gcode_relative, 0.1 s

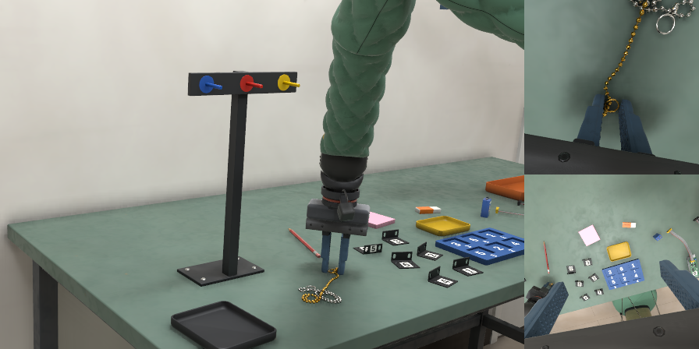R 921 59 505, 0 0 -100, 0 -100 0, 110. L 693 458 12, 0 0 -100, 71 71 0, 19. Camera -252 1274 482, 80 -55 -24, -55 -83 6

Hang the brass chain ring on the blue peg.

T2 G91 G1 X0.0 Y0.0 Z0.0 A0.0 B0.0 C0.0 S17.7
